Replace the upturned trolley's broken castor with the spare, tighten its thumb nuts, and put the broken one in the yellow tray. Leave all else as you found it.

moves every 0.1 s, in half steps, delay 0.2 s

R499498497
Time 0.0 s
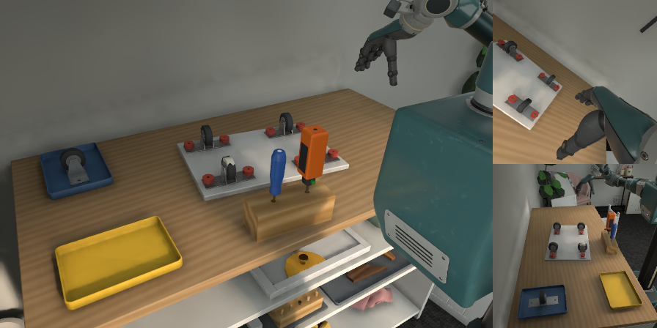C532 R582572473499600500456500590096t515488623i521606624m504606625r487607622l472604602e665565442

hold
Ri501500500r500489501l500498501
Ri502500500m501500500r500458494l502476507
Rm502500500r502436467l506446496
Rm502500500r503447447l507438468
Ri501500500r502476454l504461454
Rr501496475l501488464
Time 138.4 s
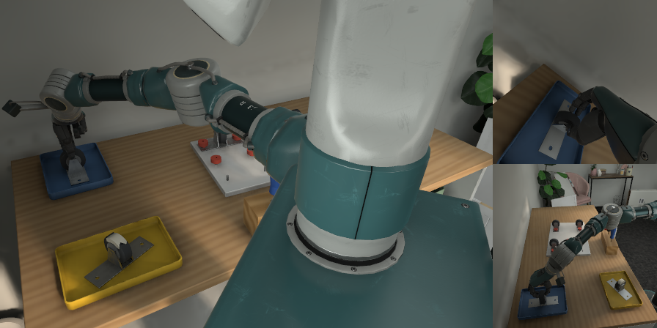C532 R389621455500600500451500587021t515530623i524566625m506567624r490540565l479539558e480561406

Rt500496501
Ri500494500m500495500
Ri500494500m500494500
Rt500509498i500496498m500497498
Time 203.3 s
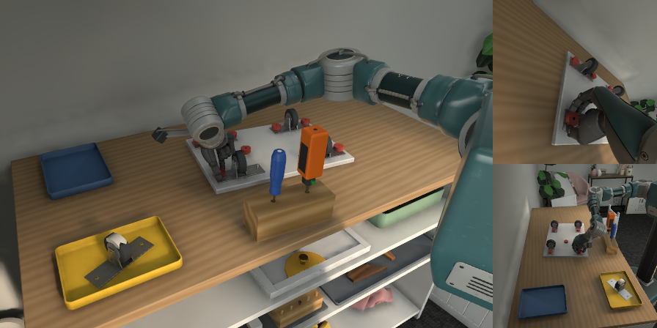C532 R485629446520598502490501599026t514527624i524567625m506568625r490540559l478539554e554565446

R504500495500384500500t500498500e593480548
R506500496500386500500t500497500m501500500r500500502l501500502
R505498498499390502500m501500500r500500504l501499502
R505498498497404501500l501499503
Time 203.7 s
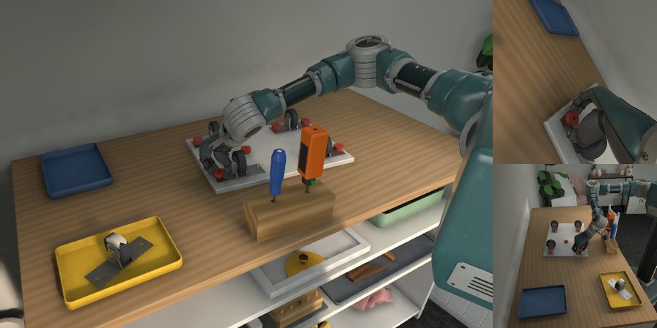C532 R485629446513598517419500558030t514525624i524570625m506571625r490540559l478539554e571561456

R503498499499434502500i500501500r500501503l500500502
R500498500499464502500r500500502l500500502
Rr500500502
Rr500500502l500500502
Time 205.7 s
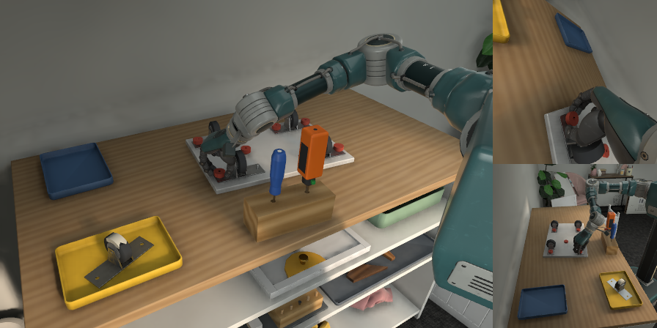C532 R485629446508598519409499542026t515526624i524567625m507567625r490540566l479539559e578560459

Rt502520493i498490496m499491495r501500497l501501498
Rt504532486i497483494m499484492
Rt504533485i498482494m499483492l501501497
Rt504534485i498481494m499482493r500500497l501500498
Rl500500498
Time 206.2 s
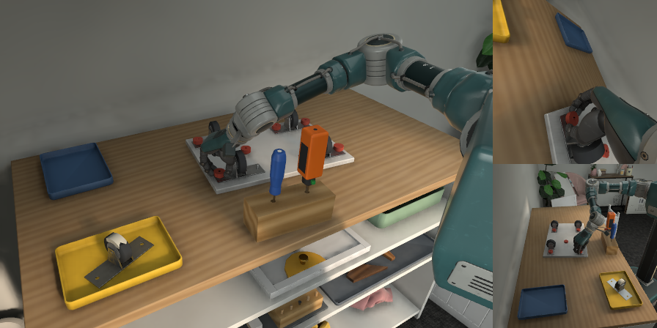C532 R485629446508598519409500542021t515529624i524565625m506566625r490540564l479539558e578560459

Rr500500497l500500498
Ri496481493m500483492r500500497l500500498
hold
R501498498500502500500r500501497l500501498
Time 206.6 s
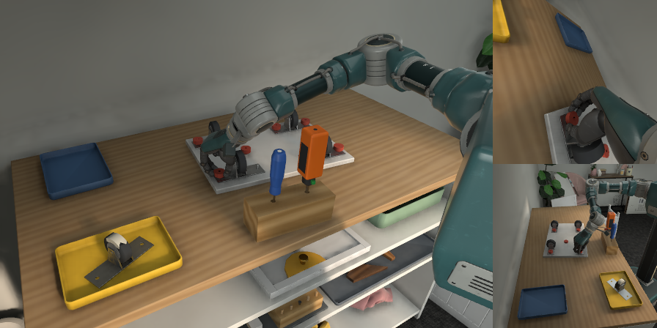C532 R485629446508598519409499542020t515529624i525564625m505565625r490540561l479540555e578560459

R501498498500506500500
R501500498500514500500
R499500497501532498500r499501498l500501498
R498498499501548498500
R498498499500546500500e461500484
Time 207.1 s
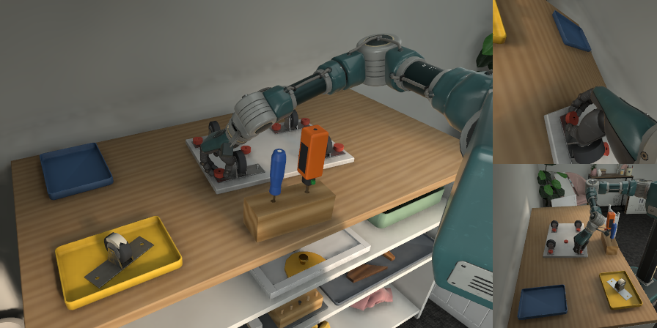C532 R485629446509598518412500547020t515529624i524565625m505565625r491541557l479541553e577561459

R501498498502538501500
R501498498503532499500
R499498497501530498500
R501498498500530500500
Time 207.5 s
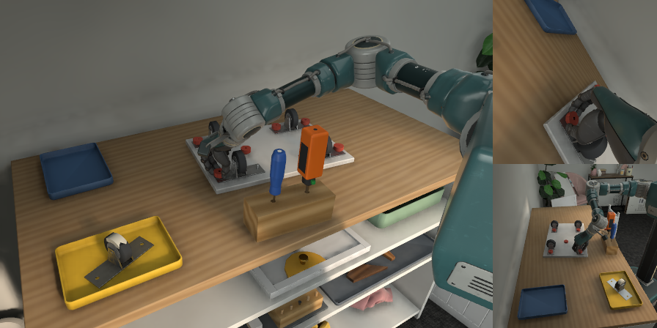C532 R485629446514598514431500572020t515529624i524565625m505565625r490542556l478542551e570561455

R501498498500530500500t503534484r500501500
R501498498500530500500
R499498497501530498500
R501498498501530498500
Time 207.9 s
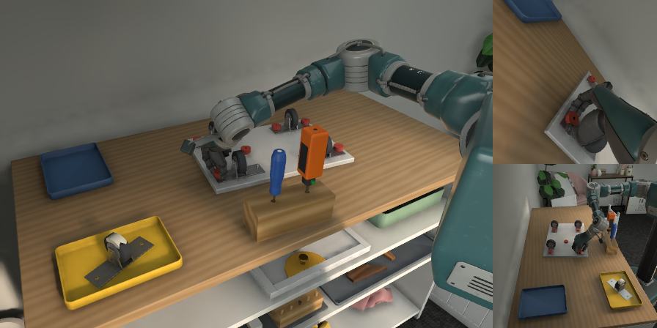C532 R485629446517598510449500586020t515529624i524565625m505565625r490542556l478542551e564562453

R501498498502528501500e477500487
R501498498502518501500
hold
hold
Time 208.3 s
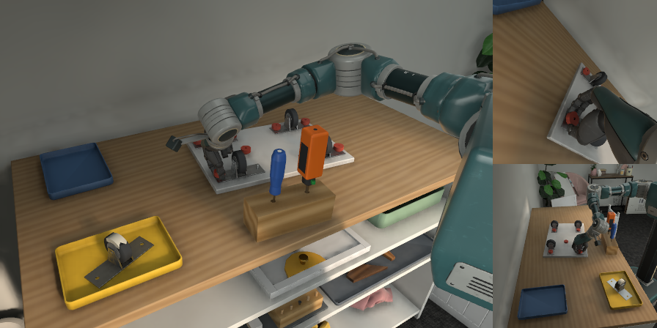C532 R485630446519598507468500595020t513530623i524564625m505565625r490543556l478542551e560563450

R503498499498488499500t505527490i498486495m500486494
R503498497498478499500t502509498i499495499m500495499
R503498497500476500500t499500500i500501500m500501500
R501498496500480500500t498499500
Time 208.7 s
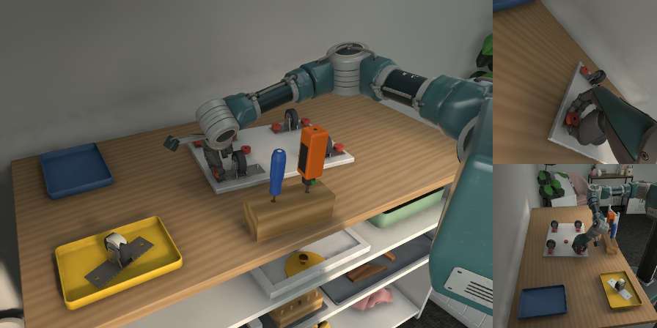C532 R485630446519598507468500595020t512529624i524564625m505565625r490543556l478542551e560563450

R501500496500484500500t498499500i500501500m500502500
R501500498500490500500t499498500i500501500m500502500
R501500498500494500500t500494500i500505500m500506500r500499501l500499501
R501498498500496500500t501493500i499506500r500497503l501498503
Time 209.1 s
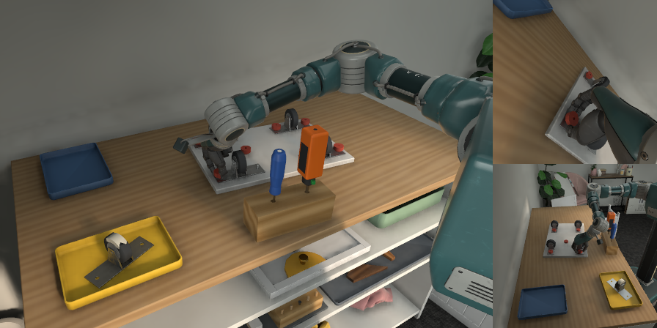C532 R485629446518598509455500589025t513527624i524567625m505567625r490543556l478542551e563563452

Rt502495500m501503500r500498506l500498505
Rt502499500i499501500
Rr500500503
Rr500500502l501500502
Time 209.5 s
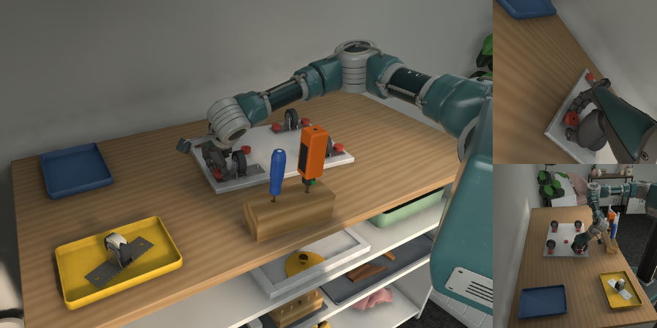C532 R485629446518598510452500588037t513520624i524572626m505573625r490540559l479540554e564563452

R499500497500496500500r500500502
R501500496500476500500r500500502l501500502
R503500497500454500500r500500502l500500502e537494519
R505498498500442500500r500500502
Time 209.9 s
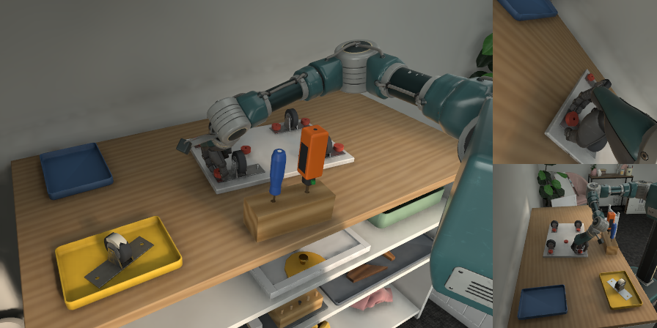C532 R485630446518598510449500586036t514521624i523572625m506572625r490540563l479539557e564563452

R503498497500444500500t501502500i500498500m500498500r500500502l500500502
R501500496500464500500t501507499i500496499m500496499r500500501l501500500
Rt500502500i500499500m500498500l500500501
Rt501508499i500496499m500496499l500500499
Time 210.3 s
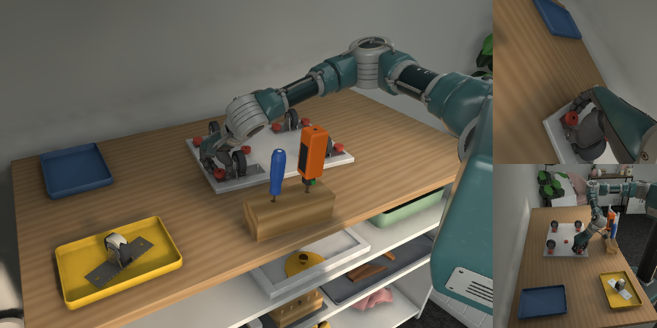C532 R486629446513598517420500560034t515522624i523571625m506571625r490540566l478539559e573561457

Rt501516496i499492498m500492497r500500497l500500498
Rt500502500i500496500m500496500r500500501l501500500
Rt500499501i500502501m500501501r500500501
Rt501512497i500495499m500495499r500501500l501500500
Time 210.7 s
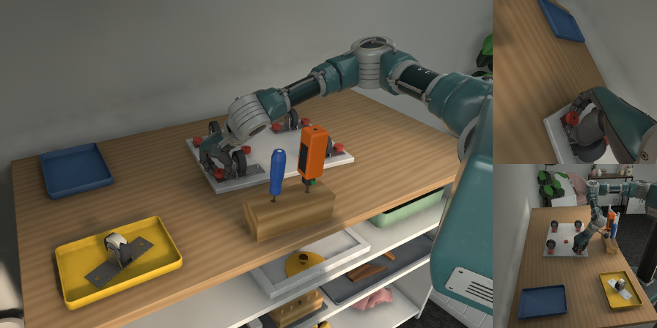C532 R485630446512598517419500558023t515528623i523567624m506567624r490540564l478539558e574562457

Rt503528490i499488496m500488495r500500497l500500498
Rt504535485i498483494m499484493
Rr500500497l500500497
Rt503534485i497483494m499484493r500500497
Rl501501498
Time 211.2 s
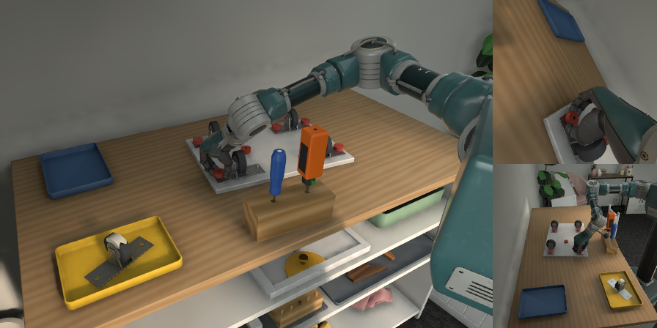C532 R485630446512598517419500558021t516530623i524566625m506565624r490540563l479539557e574562457

Rr500500497l501501498
Rt504534485l500501498
R501498498502502501500
R499498497502510501500r500501497l500500498e493496497
R498498499500520500500
R498498499500526500500
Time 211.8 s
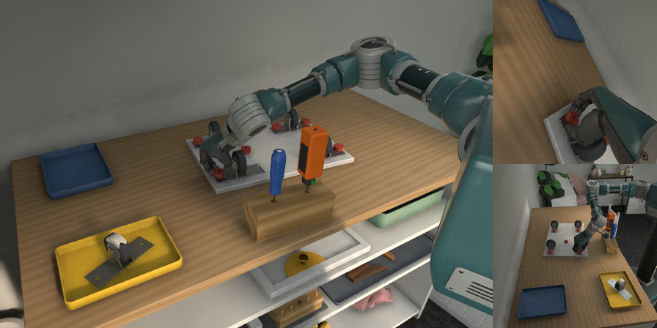C532 R485630446512598517419500559021t515530624i523566624m505565624r490540559l479540553e574562457

R500498500500530500500i498483495r499501499l500501499
R500496500500532500500
R500496500502530501500
R500498500503522499500t508535484r500502499l500501499
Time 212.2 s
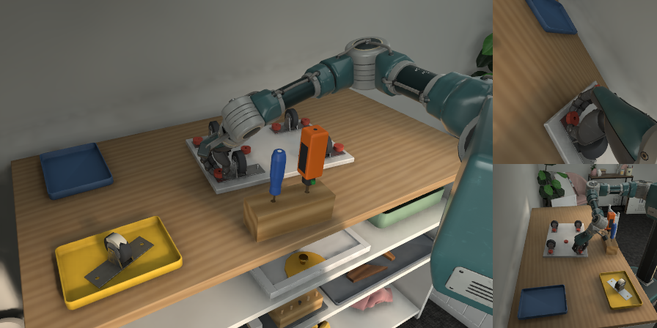C532 R485630446515598514430500572021t513530624i524565624m505565624r490541557l479540552e570562455

R501498498501514498500
R501498498500512500500e489496496
R500496500500512500500t511535484m500483493
R500496500501512498500
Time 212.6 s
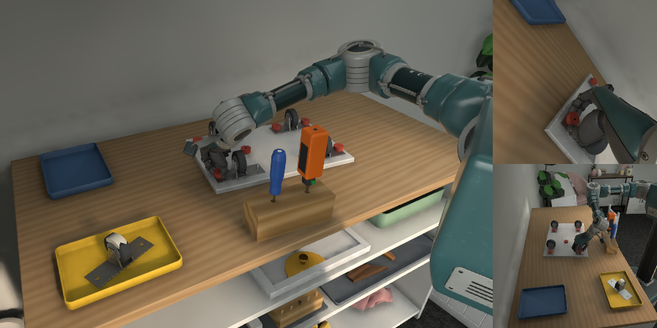C532 R485630446517598512443500582020t511530623i524564625m505566624r490543556l478542551e566563454

R501498498501512498500
R501498498500510500500
R501498498500510500500
R501498498500512500500t512535484
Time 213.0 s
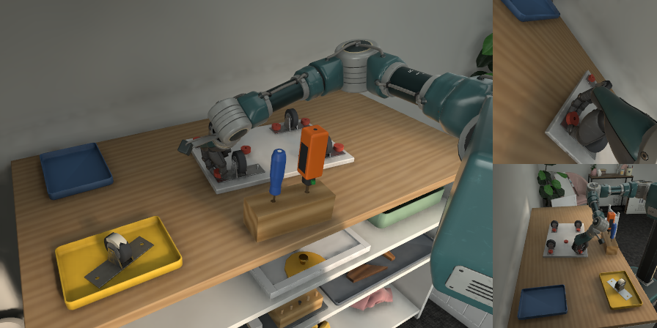C532 R485630446518598510449500586021t511529624i524564625m506566625r490543556l478542551e564562452

R501498498500512500500
R501498498500512500500
R501498498501512498500
R501498498501512498500t513536484
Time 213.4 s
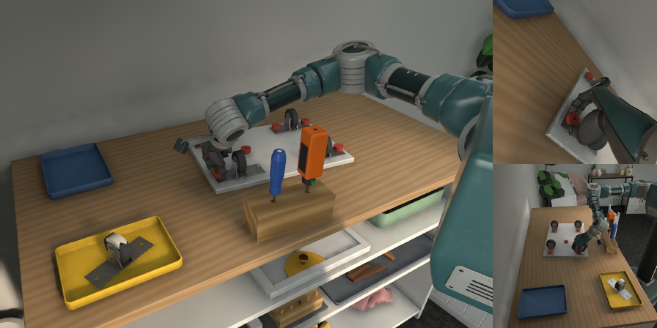C532 R485630446518598509456500590021t512529624i525564625m506566625r490543556l478542551e563563452

R501498498500512500500
R501498498500512500500
R501498498500512500500t514536483i496484494
R501498498501512498500
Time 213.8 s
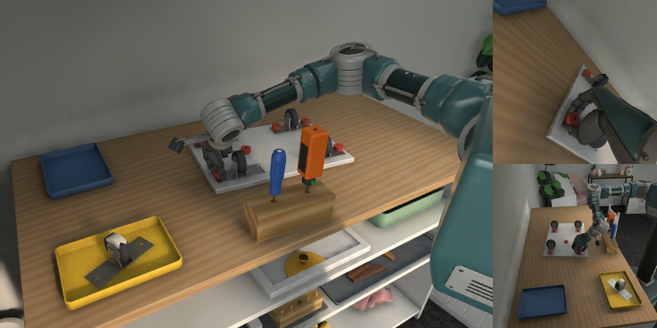C532 R485630446519598508463500593021t512529624i525564625m506566625r490543556l478542551e561564451

R501498498500512500500
R501498498500508500500
R501498498500498500500
hold
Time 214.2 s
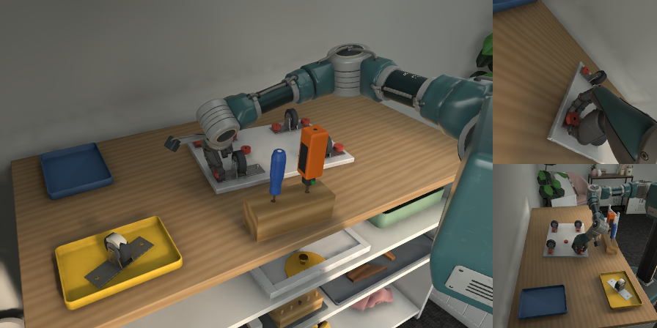C532 R485630446520598506469500595021t512529624i524564625m506566625r490543556l478542551e559564450

Rt515536483
hold
hold
R501498496501490498500t511525491i498489497m499488496
R501498496501480498500t503506499i499497499m500497499
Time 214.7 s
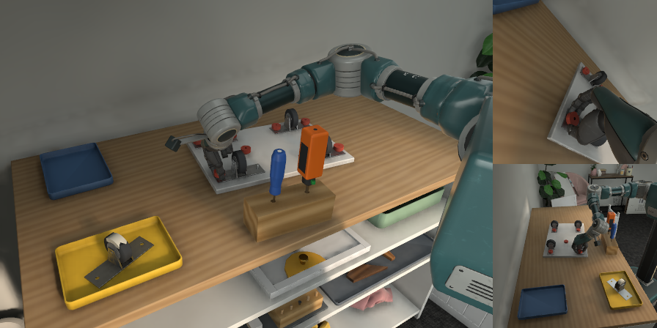C532 R485630446519598507468500595021t513529624i524564625m506566625r490543556l478542551e560564450

R501498496500478500500t499499500i500501500m500501500
R501500496500482500500t499499500i500501500m500502500
R501500496500488500500t499499500i500502500m500502500
R501500496500492500500t499498500i500502500m500502500
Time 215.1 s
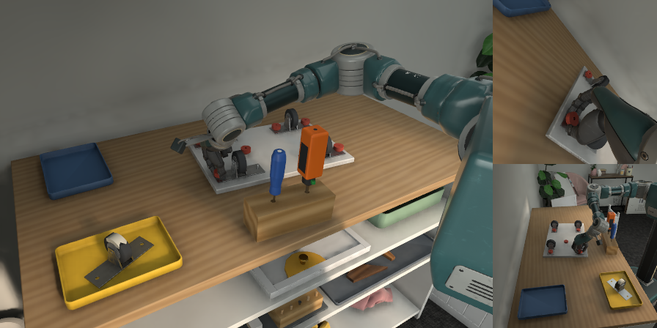C532 R485630446519598509456500590024t514528624i524566625m506567625r490543556l478542551e562564451

R501500496500494500500t500493500i500506500m500506500r500499502l500499501
R501498498t501494500i500506500r500496504l501497503
R501498498t502496500i500504500m500504500r500499505l500499504
Ri500501500m500499500r500499503l500499503
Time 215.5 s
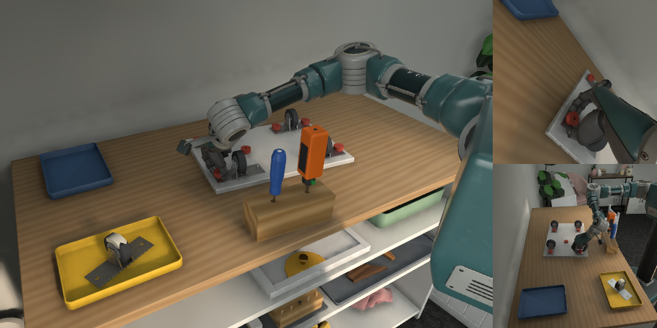C532 R485630446518598511450500586030t513525624i524569625m506570625r490543556l478542551e564564452

Rt501501500i500499500r500501505l501499506
hold
R501494498t500499500i500501500m500501500
R501466498t500499500i500501500r500500502
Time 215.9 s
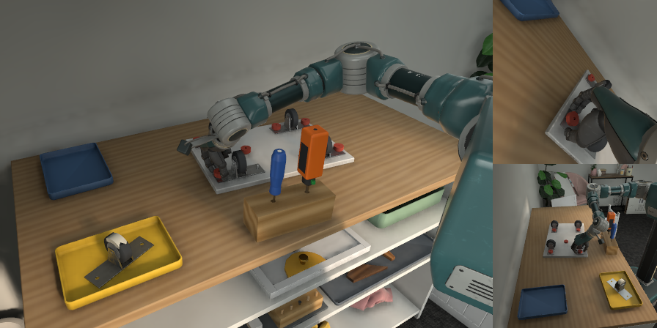C532 R485630446518598511450500586037t515521624i524573625m506572625r490541561l478540555e564563452

R502434501500498500500e507462503
R510412513499492504500r500499501
R520412532494484509500r500499501
R538446565488472514500
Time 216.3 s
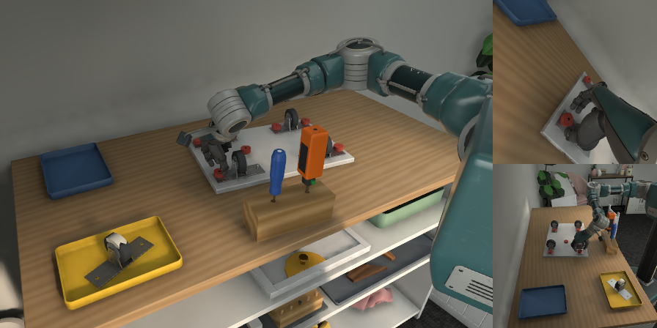C532 R485623446518598511449500586038t515521624i524573625m506573625r490541565l479539559e565560453

R554488591484462519500e643512547
R558508597481460520500e646520535
R549510587482462519500
R539508570485470516500
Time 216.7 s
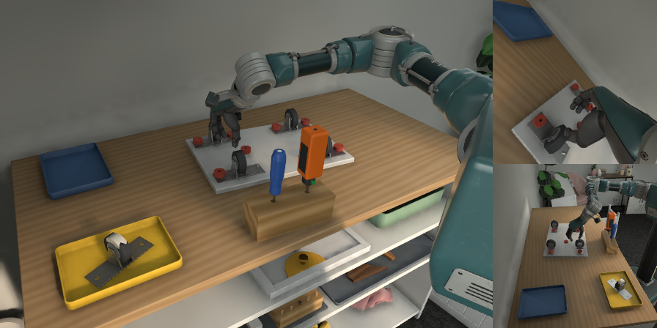C532 R492611459507600505433501575038t515521624i524573625m506573625r490540566l479539559e586556461

R530506555487478510500
R519504533491486505500
R509502516497492503500
R505500504499496502500
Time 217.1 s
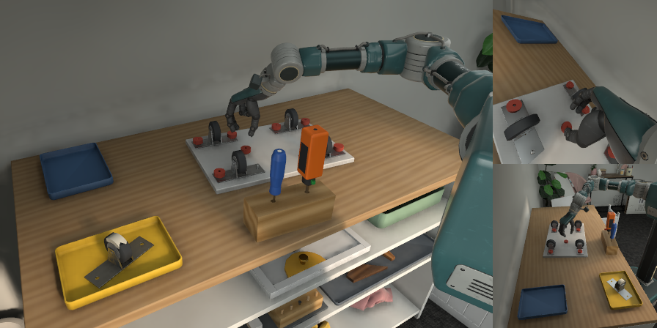C532 R500613475496600494418500557038t515521624i524573625m506573625r490540566l479539559e606560463

hold
R503500499
hold
hold
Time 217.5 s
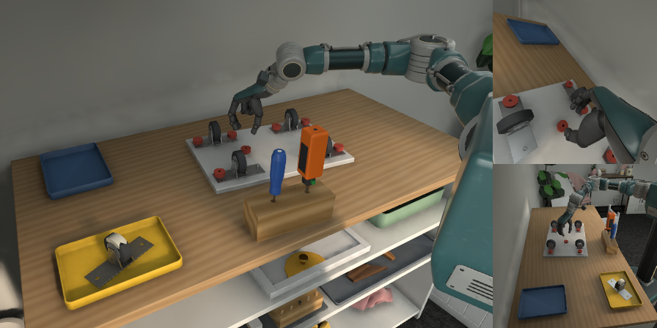C532 R502613477495600492416500554038t515521624i524573625m506573625r490540566l479539559e608561463

hold
R504530500500488500500t501503500m500499500
R508562501500478500500t501508499i500497500m500497499r500500499l500501499
R507572503499480502500t501503500i500499500m500499500r499500500l500501500
R504558500499488502500t500498500r500500501l500500501
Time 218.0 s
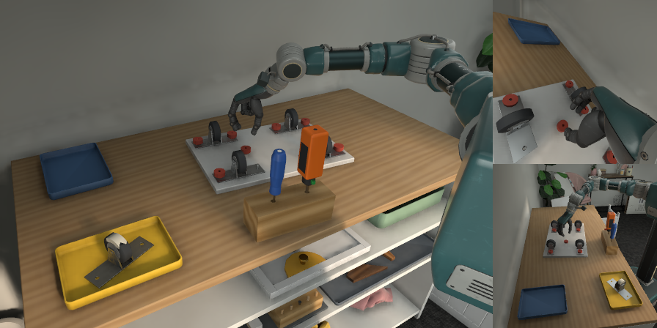C532 R502616477495600492414500551037t515521624i524573625m506573625r490540566l479539559e609562463

R503536497500494500500r500500501
R501518496e496500500
R499506497
R499500497
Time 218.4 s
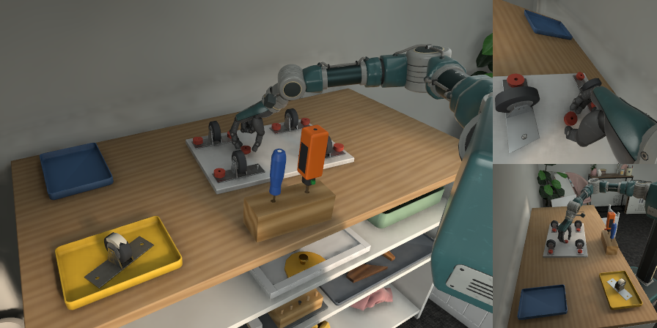C532 R503629478496599491409500542034t515523624i524572625m506572625r490540566l479539560e609567463

hold
R501500496
hold
hold
R501498498
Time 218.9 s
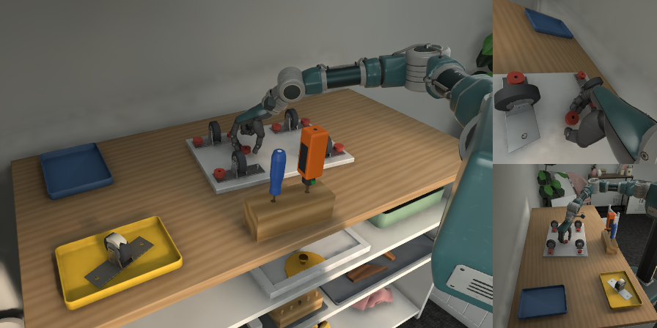C532 R503630478496599491409500541036t515521624i524572625m506572625r490540566l479539560e609566463

hold
Rt500503500i500498500m500498500
R499498497500502500500t500505500i500496500m500496500
R499498497500504500500i500496500m500496500
R500498496500502500500t500504500i500496500m500496500
R501498496500498500500t500499500i500501500m501500500
R501496498500496500500t501514497i499493499m500494498r500500498l500500499
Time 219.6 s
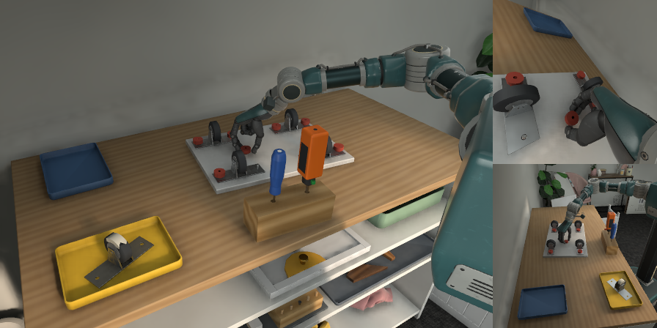C532 R503630478496599491410500543029t515525624i524569625m506569625r490540566l479539560e608566463

R501492498t503532488i498485495m499485494r500500497l500500497
R500474494t506545476i497476491m498477489l501500497
R504458484t505540479m499479490r500500497
R517460457t504536483i497479493m501481492r500500497l501501497
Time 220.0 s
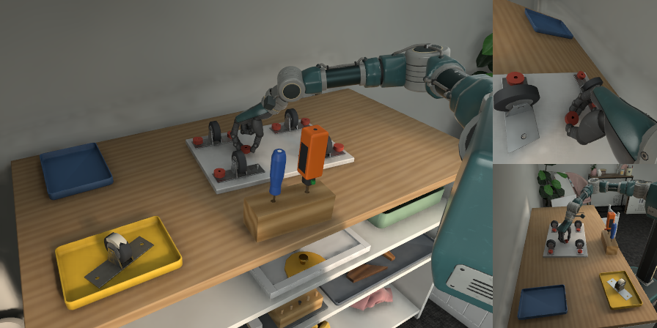C532 R503629478496599490409500541022t515530624i524567625m506566625r490540565l479539559e608566463

R529474432t503531487i497482494m502484494
R531486428t502526490i497485495m501487495r500500497
R525494439t501519494i498489497m500491497r500500497l500500498
R514498460t501513496i498492498m501494498l500500498
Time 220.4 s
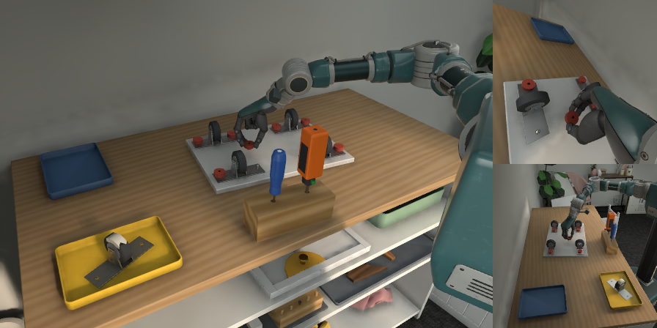C532 R506622470496599491409500541020t515531624i524566625m506565625r490540561l479540555e613564463

R508500480t500509498i499494499m500496499r500501497l500500498
R504498491t500506498i499495499m500497499l500501498
R502498494t500505499i499496499m500498499
Rt500504499r499502499
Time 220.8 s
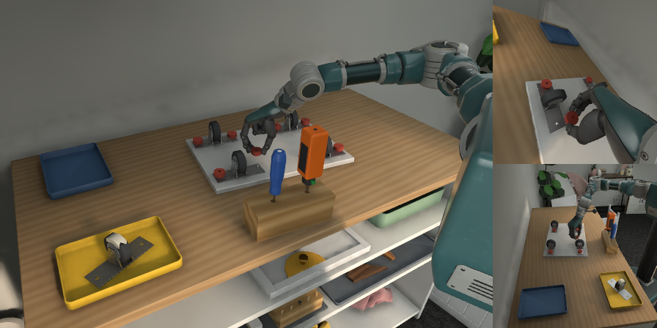C532 R510621462496599491409500541022t515529624i524567625m506565625r490540558l479540553e617564463

Rt500507499i499495499m500497499l500501500
R500500496t501512496i499493498m500495498
Rt501515496i499492498m500494498
Rt501514496
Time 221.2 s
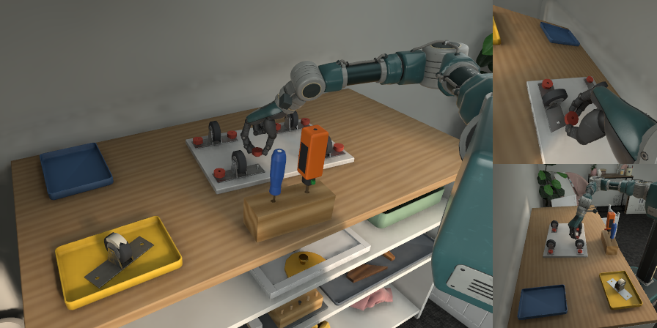C532 R510621461496599490409500541023t515528624i524566625m506565625r490542557l478541551e617564463

Rt501515496m500493498r500501499l500500499
Ri498491498
hold
Rt501514496i498492498
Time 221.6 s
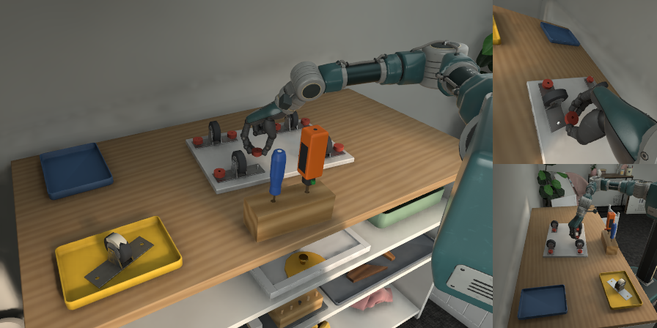C532 R510621461496599490409500541022t515529624i524566625m506565625r490543557l478542551e617564463

Rt501512497i498493498m501495498
R502498494t501510497i499494498m501496498
R503504482t501509498
R505510472t501508498i499495498m500497499
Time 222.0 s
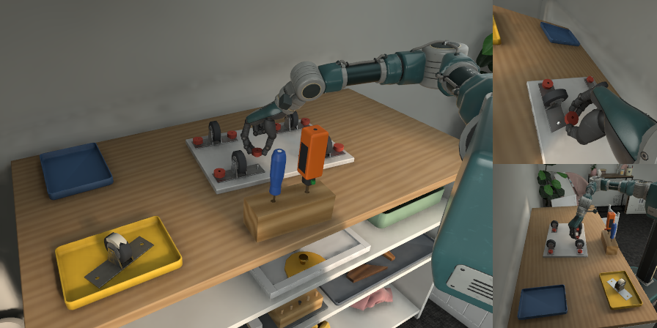C532 R510622461496599490409500541022t515529624i524566625m506565625r490543556l478541551e617564463

R504512478t501512497i498494498m500495499
R502508490t501514496i498492498m500494498
R501506496t502517495i498491498m500493497
hold
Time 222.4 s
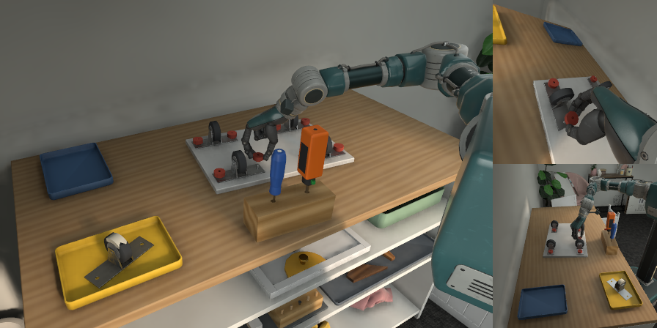C532 R511623457496599491409500541023t515528624i524566625m506565625r490543556l478541551e617565463

hold
Rt501516496m500494498
R499500497
Rt501514496i499492498
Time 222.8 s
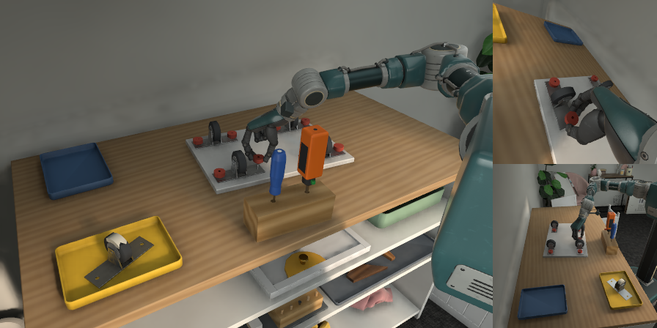C532 R511624457496599490409500541022t515529624i524566625m506565624r490543556l478541551e617565463

Rt501513496m500495498
Rt501511497i499493498m500496499
Rt501510497i499494498
hold
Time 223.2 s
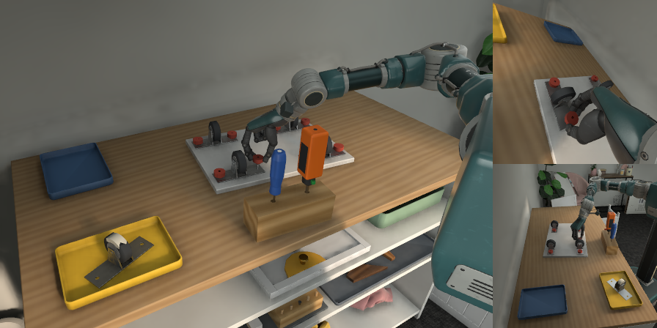C532 R511624457496599490409500541022t515529624i524566625m506565625r490543556l478541551e617565463

Rt501509498
Rt501512497i498493498m500495498
Rt502516495i498491497m500493497
R501500498
